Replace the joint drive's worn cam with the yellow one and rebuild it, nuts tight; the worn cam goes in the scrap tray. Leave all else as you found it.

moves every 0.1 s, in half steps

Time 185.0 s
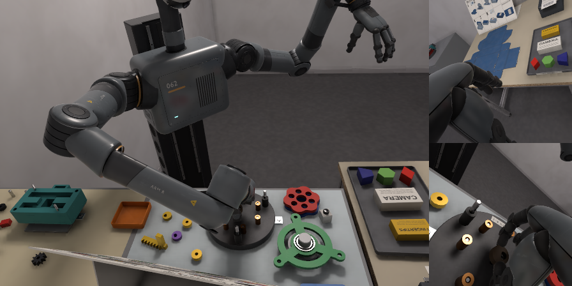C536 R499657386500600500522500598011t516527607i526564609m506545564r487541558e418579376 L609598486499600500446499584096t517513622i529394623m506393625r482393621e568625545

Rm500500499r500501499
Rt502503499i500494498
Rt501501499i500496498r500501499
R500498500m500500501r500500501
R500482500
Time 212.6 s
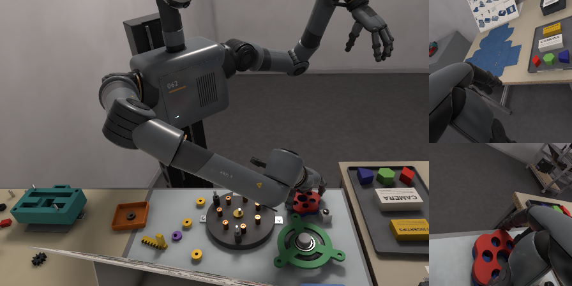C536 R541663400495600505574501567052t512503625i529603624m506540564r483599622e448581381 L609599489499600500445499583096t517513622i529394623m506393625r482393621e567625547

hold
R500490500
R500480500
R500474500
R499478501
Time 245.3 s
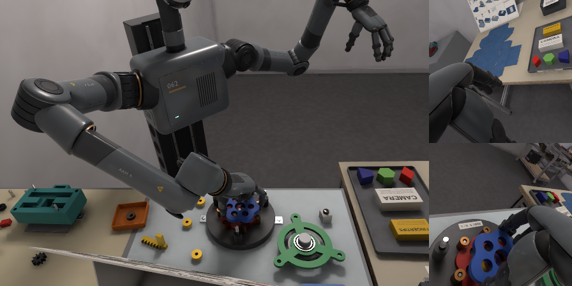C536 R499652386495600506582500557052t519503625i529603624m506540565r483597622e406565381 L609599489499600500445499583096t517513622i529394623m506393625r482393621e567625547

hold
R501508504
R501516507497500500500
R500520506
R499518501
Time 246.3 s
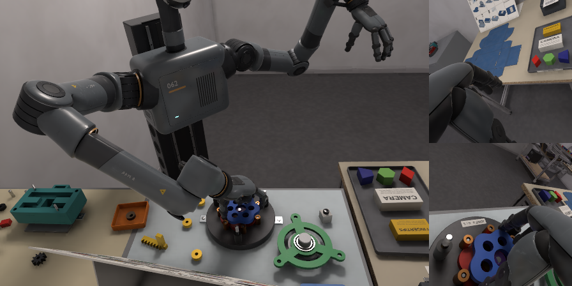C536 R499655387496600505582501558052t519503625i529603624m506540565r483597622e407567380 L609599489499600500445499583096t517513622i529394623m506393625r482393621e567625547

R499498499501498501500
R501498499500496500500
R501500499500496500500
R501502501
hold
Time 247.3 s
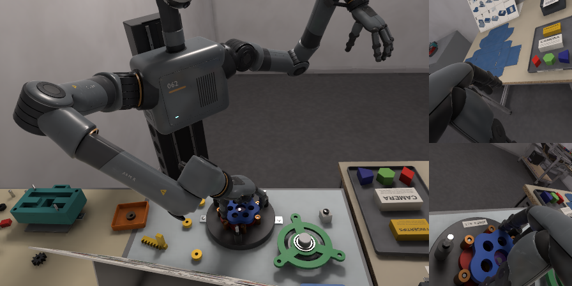C536 R499655388495600505581501559052t519503625i529603624m506540565r483597622e407567380 L609599489499600500445499583096t517513622i529394623m506393625r482393621e567625547

R497500500500504500500
R497500497
hold
R500500497
hold
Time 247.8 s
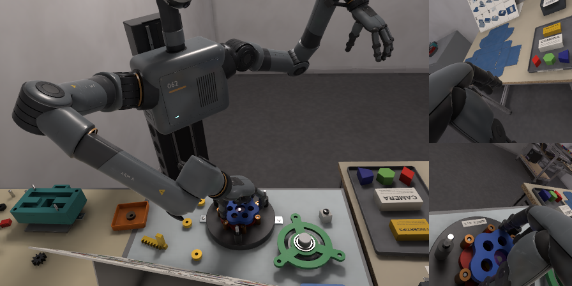C536 R499655387495600505582501557052t519503625i529604624m506540565r483598622e407567380 L609599489499600500445499583096t517513622i529394623m506393625r482393621e567625547

R501502499500498500500
hold
R501504501500498500500
hold
hold
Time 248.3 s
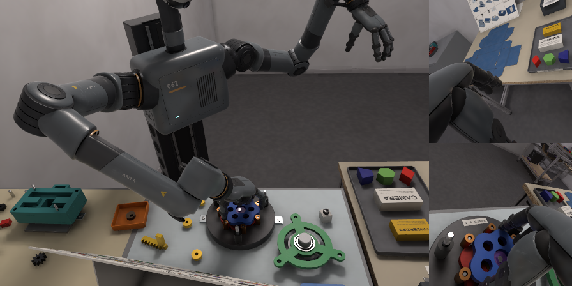C536 R499656387495600505581501558052t519503625i529603624m506540565r483598622e407567380 L609599489499600500445499583096t517513622i529394623m506393625r482393621e567625547

R500500500
hold
hold
R500504500t500511501i499495502r500495501
R500510500
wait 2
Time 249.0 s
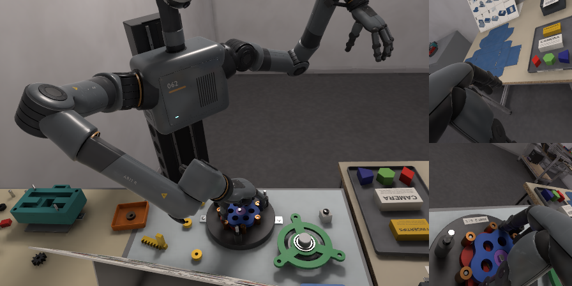C536 R499657387495600505581501558053t519502625i529603624m506540565r483597622e408568380 L609599489499600500445499583096t517513622i529394623m506393625r482393621e567625547

Rr500496500
Rt501507501i500497501r500498500
Rt500501500i500501499r500502500
Rt500501500
Rt500501500r500502500
Rt500501501
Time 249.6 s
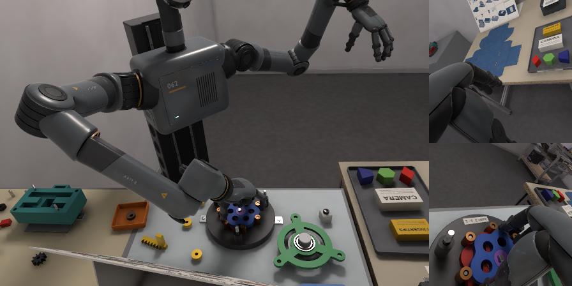C536 R499657387495600505581501558055t519500625i529603624m506540565r483600622e408568380 L609599489499600500445499583096t517513622i529394623m506393625r482393621e567625547

Rr500501500
Rt500501500
R497502500
hold
hold
Rr500501500
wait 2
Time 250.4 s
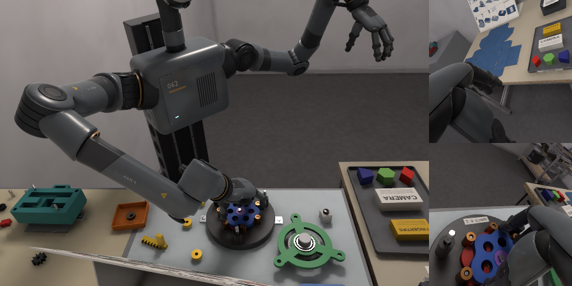C536 R499657387495600505581501558055t519500625i529603624m506540565r483601622e408568380 L609599489499600500445499583096t517513622i529394623m506393625r482393621e567625547

R500484500t499497500i501509497r500503500
R500466500t499498500i501510496
R500454500t499496499i501510496
R500450500t499496499i500503499r500501499
R501454501t499495499i500499501
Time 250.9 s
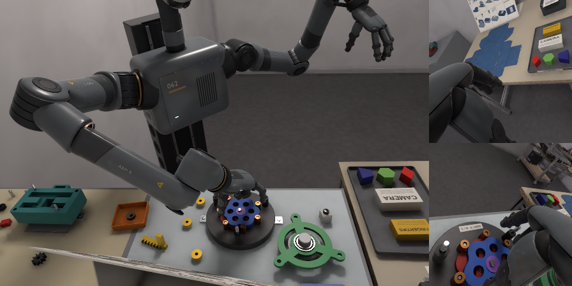C536 R499649387495600505581501558064t518496624i530612621m506540565r482604622e405564382 L609599489499600500445499583096t517513622i529394623m506393625r482393621e567625547

R501462501t500496499
R499480501t500497499i500498501
R500492500
hold
hold
hold
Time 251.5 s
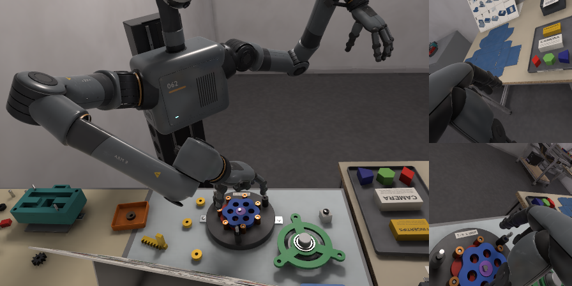C536 R499644387495600505581501558067t517491623i529609622m506540565r482605621e404562383 L609599489499600500445499583096t517513622i529394623m506393625r482393621e567625547

Rm500499504r500498500
Rt500498500i500499501m500500523r502480500
Rt500497499i500498501m500527552r504449485
Rt500497499i500498501m500560553r504443461
Rm500558533r502460448
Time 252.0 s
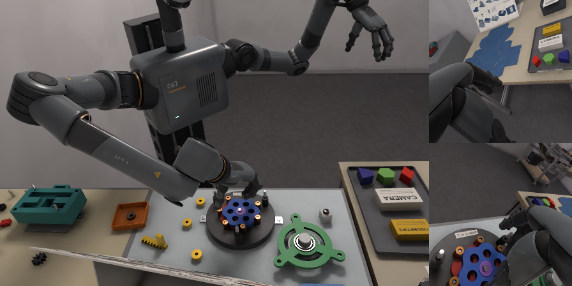C536 R499644387495600505581501558080t517488622i529607623m506563617r486554606e404562383 L609599489499600500445499583096t517513622i529394623m506393625r482393621e567625547

Rr500486462
Rm500519500
Rr500500495
hold
hold
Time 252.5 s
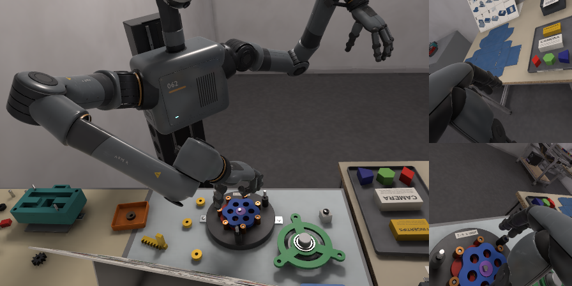C536 R499644387495600505581501558096t517487622i529606623m506607625r487540567e404562383 L609599489499600500445499583096t517513622i529394623m506393625r482393621e567625547

R522492482t500507502i500498501m500499500
R545486464499502499500t500513502i499493502m500493500
R569490447497504497500t500517501i499489501m500488499
R582496438496504496500i499488500m500489499
R586498434494502497500t500510500i499490500m500489500e587518488
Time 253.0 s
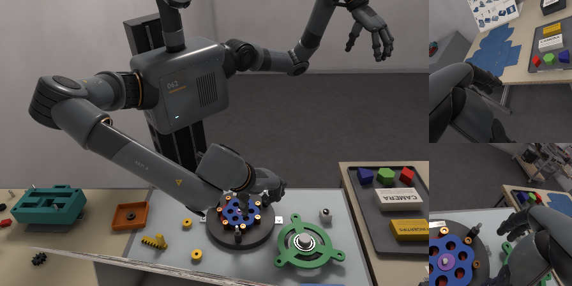C536 R515642375497600504582500557072t517505624i528593625m506595624r487540567e417564380 L609599489499600500445499583096t517513622i529394623m506393625r482393621e567625547

R589498431494502497500t500511500i499489500m500487500e592522494
R588500433496504496500t500510500i499488500m500488500
R583502437496504496500i499490500m500488500
R563518453t500503500i500496500m500495500
R538532470496502496500i500496500m500496500
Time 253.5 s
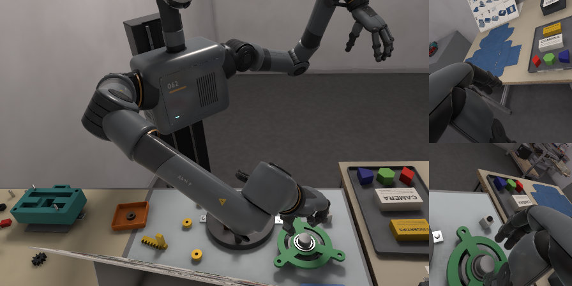C536 R536645360499600502584500555047t517515624i527580625m506579624r487540567e440574380 L609599489499600500445499583096t517513622i529394623m506393625r482393621e567625547

R516526485t500508499i500495499m500497499r500500499
Rt499500500i500498500m500498500r500500499
Rt500508499i500495499m500496499
Rt500497500i500501500m500500501r500500501
R499504501r500500501
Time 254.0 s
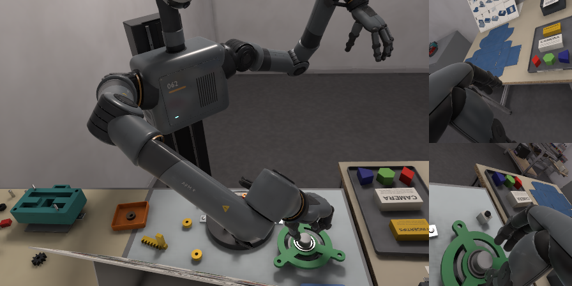C536 R537647359500600500584500554039t517520623i526575624m506576624r487540567e442577380 L609599489499600500445499583096t517513622i529394623m506393625r482393621e567625547

R498518507
R498534513m500501500
R500542508499500501500
R500542503
R500526500
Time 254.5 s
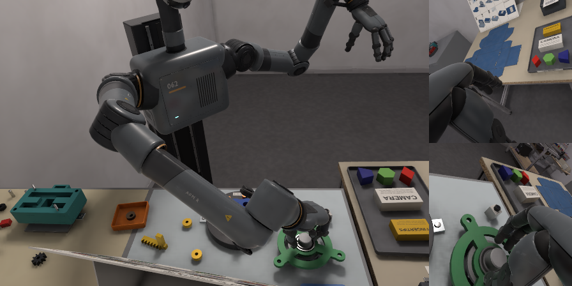C536 R536656361500600500584500554044t517517623i526577624m506577625r487540567e442580379 L609599489499600500445499583096t517513622i529394623m506393625r482393621e567625547

R500508500
hold
hold
Rt500502500i500498500m500497500
Rt500508500i499492500m500491500
Rt500512500i499489500m500488500
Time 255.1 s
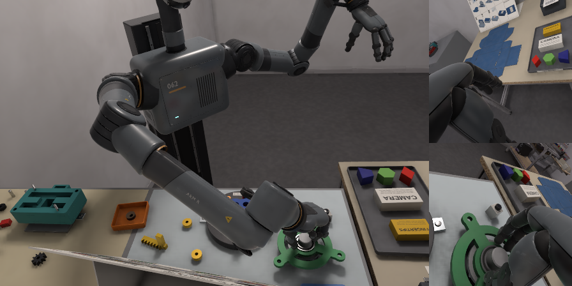C536 R537656361500600500584500554038t517519623i526574624m506574625r487540567e442581379 L609599489499600500445499583096t517513622i529394623m506393625r482393621e567625547

Rt500505500i500495500m500496500
Rt501510498i500496499m500495498r500500499
Rt502523493i499490497m500489495r500500497
Rt504537484i499482494m500482492
Rt505537482i498481493m500481491r500500497
Rt505538482i498479493m500479491r500500497
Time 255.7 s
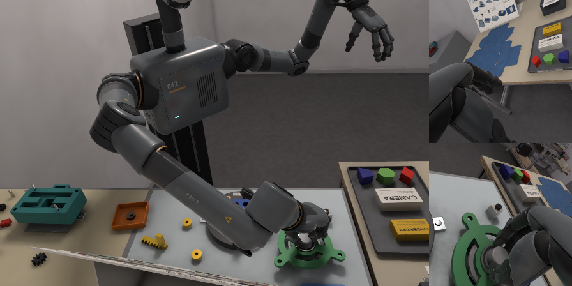C536 R536656361500600500584500554020t517530622i525567624m506567624r487540564e442581379 L609599489499600500445499583096t517513622i529394623m506393625r482393621e567625547

Rr500500497
R500500500t505536483r500500497
Rt504534485i499482494m500481492r500500497
R500498500t504530488i499484495m500484494
R500490500t503526490i499486496m500485494r500501497
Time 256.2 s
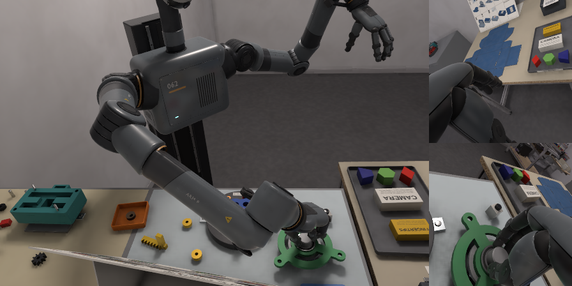C536 R537656361500600500584500554021t517529623i525566624m506567624r487540559e442581379 L609599489499600500445499583096t517513622i529394623m506393625r482393621e567625547

R500480500t503524492i499487497m500486495
R500472500t502521493i499488497m500487495
R499472501t502520494i499489497m500488496r500501499
R499480501t502518494i499491497m500490496
Rt502517495r500502499
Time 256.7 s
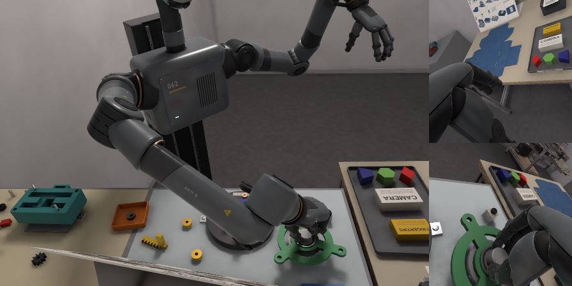C536 R536652361500600499584500554021t517528623i525566625m506566625r487542557e442578379 L609599489499600500445499583096t517513622i529394623m506393625r482393621e567625547

Ri499492498m500491497
Rt502519494i499491497m500490496
R500490503t502522493i499490497m500489496
R500468503500498500500
R497440503500496500500t503523492i499489496m500488495
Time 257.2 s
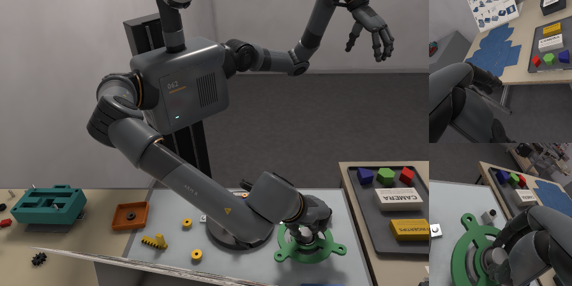C536 R537649361500600500584500555021t517528623i525566624m506567625r486543556e442577379 L609599489499600500445499583096t517513622i529394623m506393625r482393621e567625547

R488422508500488500500
R474418519500478500500
R449438533501466499500t503524492i499488497m500487495e465460503
R429464547500458500500t503526490i499487496m500486494
R417486555500452500500
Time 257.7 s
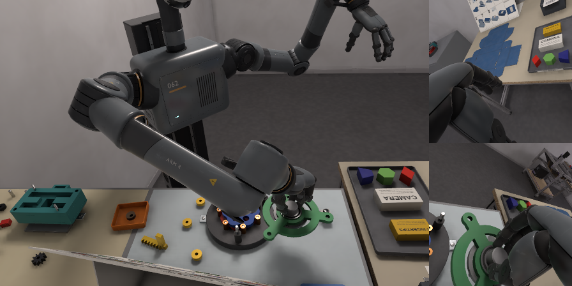C536 R527633367500600500568500573021t517528623i525566624m506566624r486543556e434567380 L609599489499600500445499583096t517513622i529394623m506393625r482393621e567625547

R414496558501450501500t503525491m500487495
R414500558501450501500
R417500558501450501500t502524492i499488497
R421508554501450501500t502522492i499489497m500488495
R432518547501454501500
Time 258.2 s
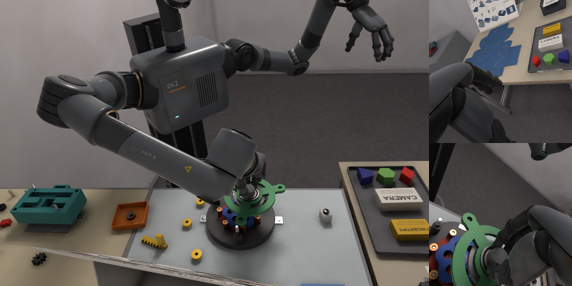C536 R504633382501600500528500596021t517529623i525566624m506567625r486543556e419564380 L609599489499600500445499583096t517513622i529394623m506393625r482393621e567625547

R459532527501470501500t502520494i499490497m500489496e493506498
R487540509501484501500e510510496
R499528501t502519494e513508496
R500510500i499491497
Rt502519494m500490496
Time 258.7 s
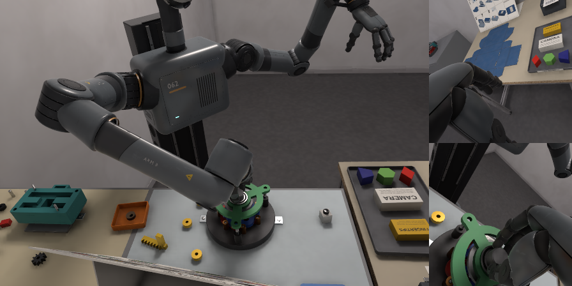C536 R499640385501600501514499599021t517528623i525566624m506567625r486543556e419566379 L609599488499600500445499583096t517513622i529394623m506393625r482393621e567625547

Rm500489496
Rt502521493i499490497
Rt502522493i499489497m500488495
R500500503t502522492
R498506507497498497500
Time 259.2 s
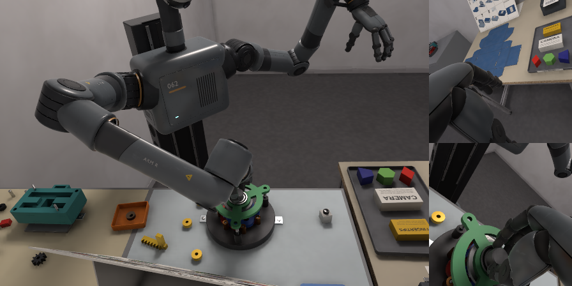C536 R499640385501600501514499599021t517528623i525566624m506567625r486543556e419566379 L609599489499600500445499583096t517513622i529394623m506393625r482393621e567625547

R497512508499496496500
R497514506500498497500
R499510501
hold
hold
